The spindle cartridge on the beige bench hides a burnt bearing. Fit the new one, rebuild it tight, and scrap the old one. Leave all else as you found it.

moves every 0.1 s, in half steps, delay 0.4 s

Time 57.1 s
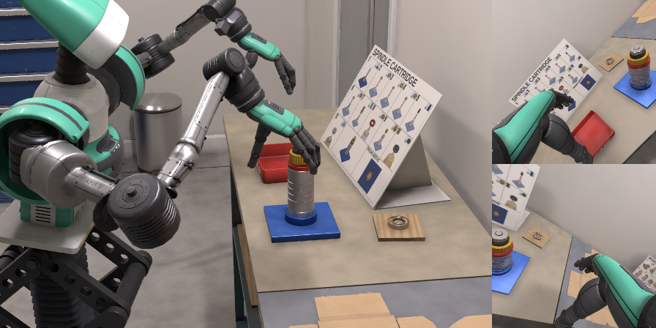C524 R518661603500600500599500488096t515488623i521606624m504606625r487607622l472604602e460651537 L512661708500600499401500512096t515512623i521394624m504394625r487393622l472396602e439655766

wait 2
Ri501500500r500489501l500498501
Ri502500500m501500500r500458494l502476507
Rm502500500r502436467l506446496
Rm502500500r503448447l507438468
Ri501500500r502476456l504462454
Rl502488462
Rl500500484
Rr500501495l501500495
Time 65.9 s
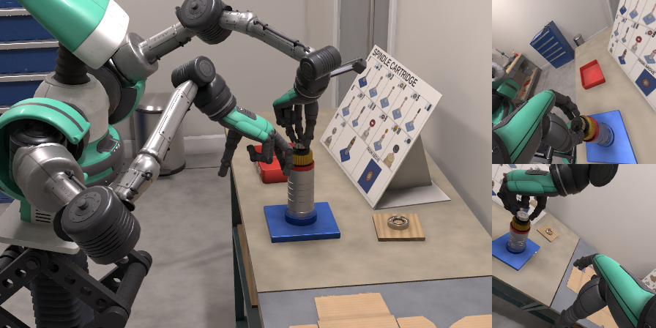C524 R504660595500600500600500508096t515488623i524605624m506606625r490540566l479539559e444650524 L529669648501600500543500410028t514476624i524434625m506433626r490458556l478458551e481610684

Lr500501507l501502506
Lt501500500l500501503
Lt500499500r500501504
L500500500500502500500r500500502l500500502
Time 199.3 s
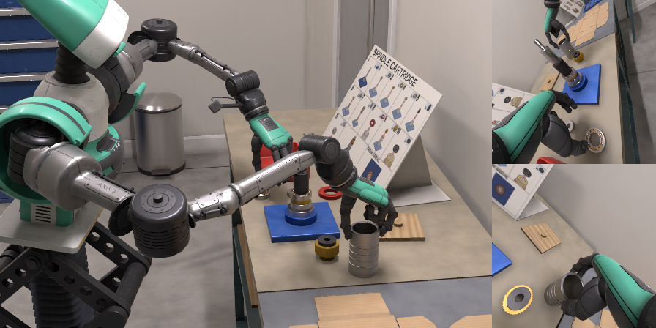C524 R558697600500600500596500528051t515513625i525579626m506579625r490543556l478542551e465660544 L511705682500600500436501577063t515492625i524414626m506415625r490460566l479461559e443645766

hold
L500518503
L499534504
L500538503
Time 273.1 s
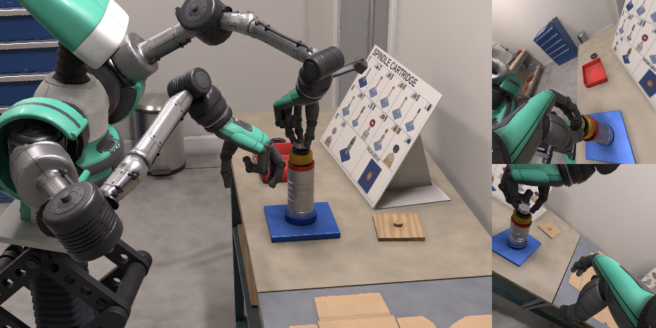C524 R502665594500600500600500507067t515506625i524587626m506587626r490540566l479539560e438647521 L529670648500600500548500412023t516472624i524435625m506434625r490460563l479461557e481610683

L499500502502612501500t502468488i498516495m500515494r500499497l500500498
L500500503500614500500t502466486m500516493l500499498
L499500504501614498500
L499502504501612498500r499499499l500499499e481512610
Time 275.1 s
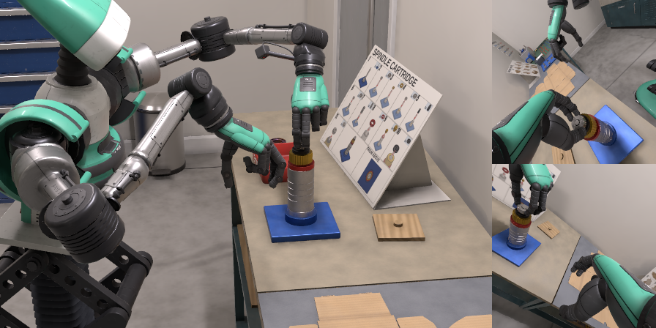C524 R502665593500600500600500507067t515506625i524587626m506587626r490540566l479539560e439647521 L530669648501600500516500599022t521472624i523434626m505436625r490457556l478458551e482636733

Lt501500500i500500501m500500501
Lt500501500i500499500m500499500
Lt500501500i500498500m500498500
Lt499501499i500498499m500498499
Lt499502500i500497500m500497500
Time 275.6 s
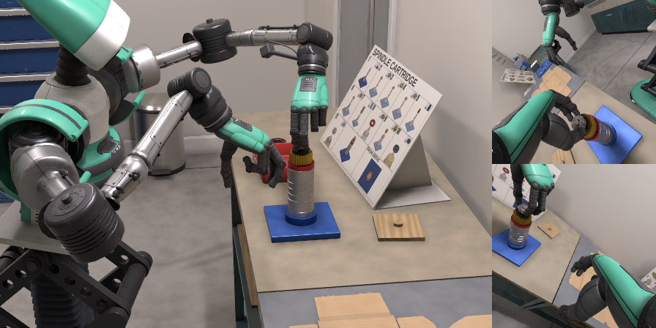C524 R502665594500600500600500507067t515506625i524587626m506587626r490540566l479539560e439647521 L529670648501600499521500598023t521472624i523433625m505436625r490457556l478458551e482637732

Lt497509500i500492500m500491500r500501502l501502502
Lt495511500i500491500m501486500r500502506l500501503
Lt495508500m501490500r500501505l501502506
Li500497500m501496500r500501503l500501504
Lr500500502
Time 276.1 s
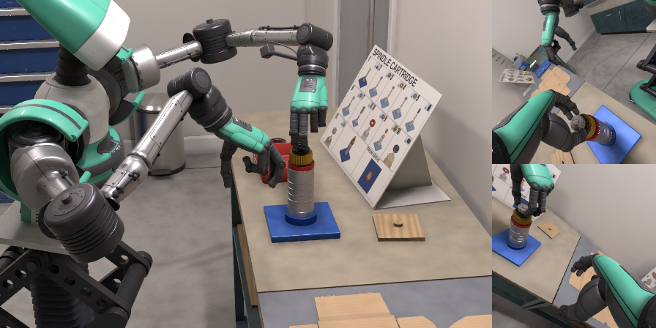C524 R502665594500600500600500507067t515506625i524587626m506587626r490540566l479539560e439647521 L529670648500600500521500598030t521475624i523430625m505432625r490457556l478458551e483637732

Lt499500500r500500502l500500502
Lr500500503
hold
Lr500500502l500500501
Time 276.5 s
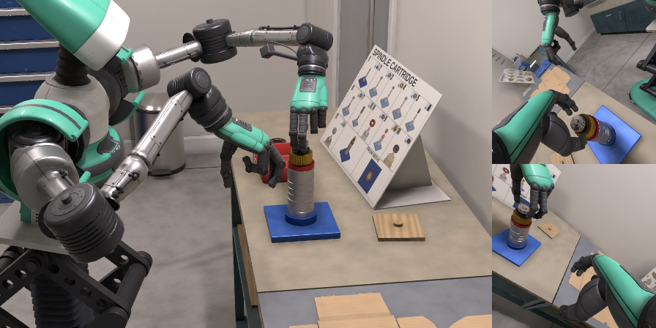C524 R502665594500600500600500507067t515506625i524587626m506587626r490540566l479539560e439647521 L529670648500600500521500598048t516485624i524421626m506421625r490459562l478460556e483637732

Lr500500502
Lr500501501
Ll501500501
hold
Ll501501501
Lm501500500
L510494498t500506500i500494500m501494500
L531486494t500508500i500493500m500493500
L549478489
L561474486
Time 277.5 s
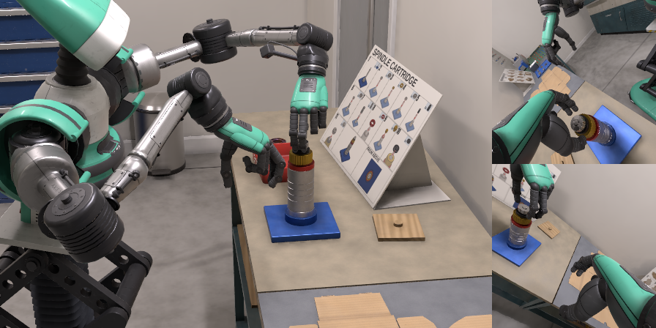C524 R502665594500600500600500507067t515506625i524587626m506587626r490540566l479539560e439647521 L529670648500600500521500598048t515485624i524421626m506421625r490460566l479461560e483637732

L553478492e517486449
L532490508501496498500e503486481
L512500526501484498500
L501510540500468500500
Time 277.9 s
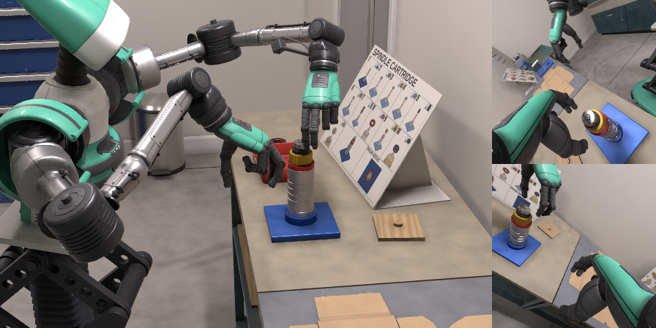C524 R502665594500600500600500507067t515506625i524587626m506587626r490540566l479539560e439647521 L537667646500600500521500598062t515492624i524415626m506415625r490460566l479461560e485636727

L494520555498452499500
L487528572498442499500
L482532584499436502500
L481532588499434502500
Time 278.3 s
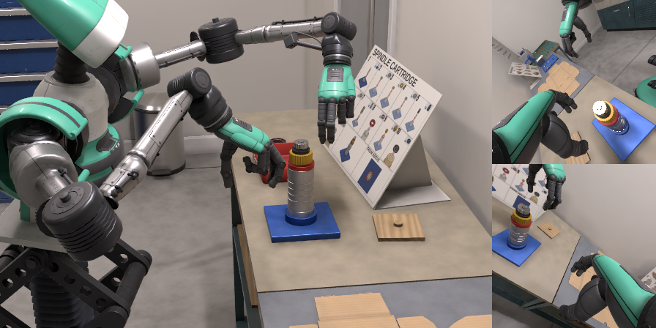C524 R502665593500600500600500507067t515506625i524587626m506587626r490540566l479539560e438646521 L543665649500600500513500599063t515492624i524415626m506415625r490460566l479461560e487634722

L483532590500434500500e424504582
L484534588500434500500
L484534588499434502500
L484534588499432502500
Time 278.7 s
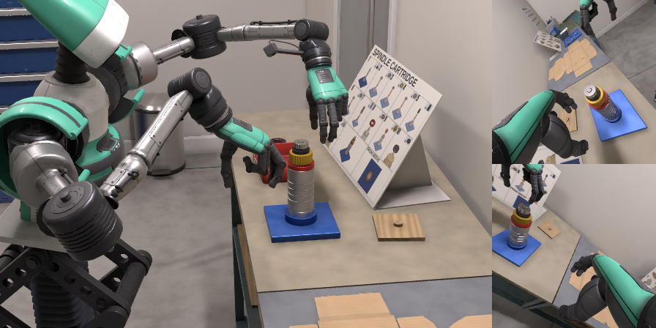C524 R502665594500600500600500507067t515506625i524587626m506587626r490540566l479539560e438646521 L540672665500600500469500595063t515492624i524415626m506415625r490460566l479461560e476636742

L484534588500432500500
L484534588502434501500
L484534588502434501500
L484534588502434501500
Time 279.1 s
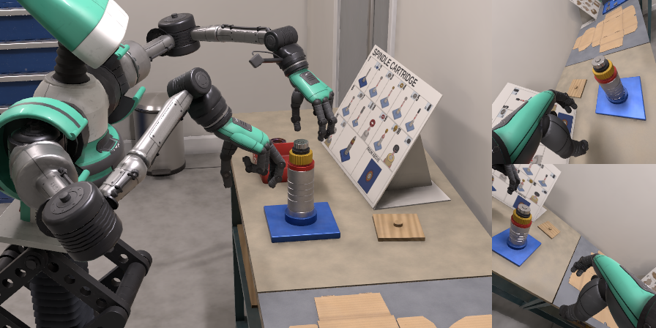C524 R502665593500600500600500507067t515506625i524587626m506587626r490540566l479539560e438647521 L537679685500600499427500568063t515492624i524415626m506415625r490460566l479461560e459639757

L484534588500434503500
L483534590500432503500
L483536590502432501500
L485536589502432501500
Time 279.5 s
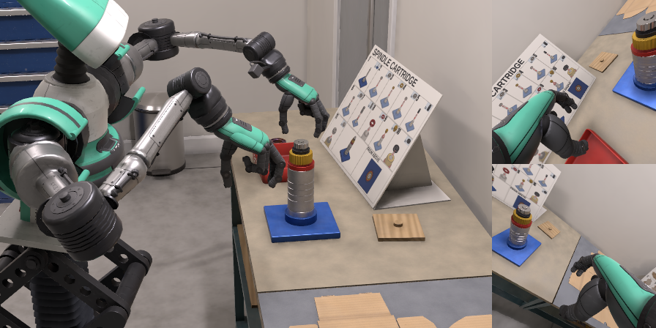C524 R502665594500600500600500507067t515506625i524587626m506587626r490540566l479539560e438647521 L533686704501600500403501524063t515492624i524415626m506415625r490460566l479461560e445644765

L485534589502434501500
L484534591502434501500
L483536590500432503500
L483534590500432503500
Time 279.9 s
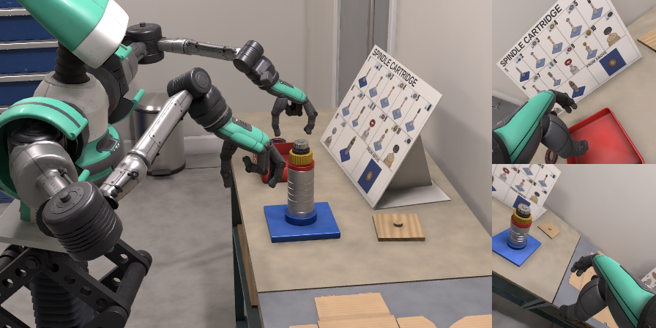C524 R502665594500600500600500507067t515506625i524587626m506587626r490540566l479539560e438647521 L529694724501600499404500473063t515492624i524415626m506415625r490460566l479461560e435647768

L485532587502434501500
L486532582502438501500
L488528568500448503500
L490520552500460503500
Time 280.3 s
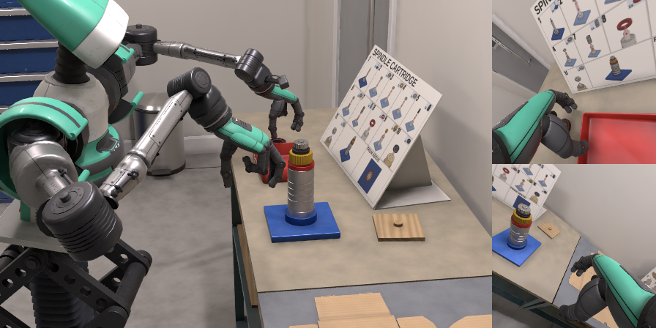C524 R502665594500600500600500507067t515506625i524587626m506587626r490540566l479539560e438646521 L525701743501600499429500430063t515492624i524415626m506415625r490460566l479461560e431648769

L494512532502474501500
L497504513
hold
hold
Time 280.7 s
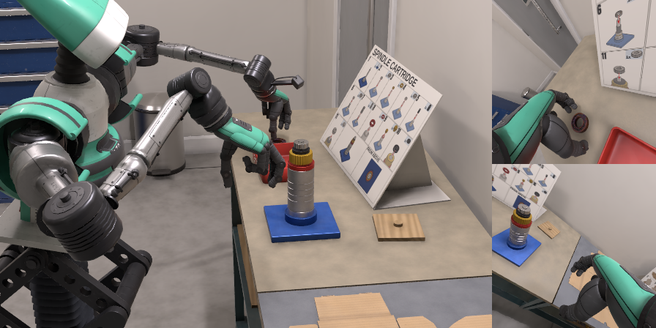C524 R502665594500600500600500507067t515506625i524587626m506587626r490540566l479539560e438647521 L522707760501600499464499407063t515492624i524415626m506415625r490460566l479461560e432648768

hold
L500518503
L502536504
L502540504
L500534503
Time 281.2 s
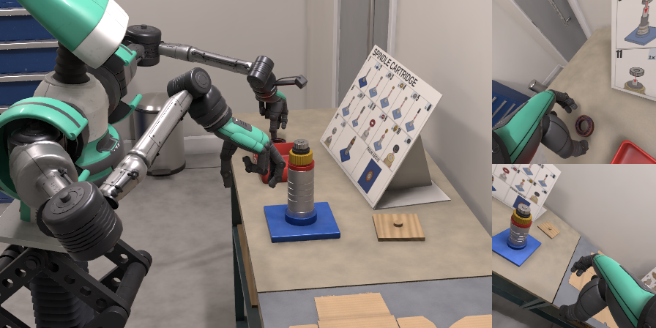C524 R502665594500600500600500507067t515506625i524587626m506587626r490540566l479539560e438646521 L521708762500600500471500404063t515492624i524415626m506415625r490460566l479461560e434648768

L500518500
hold
hold
hold
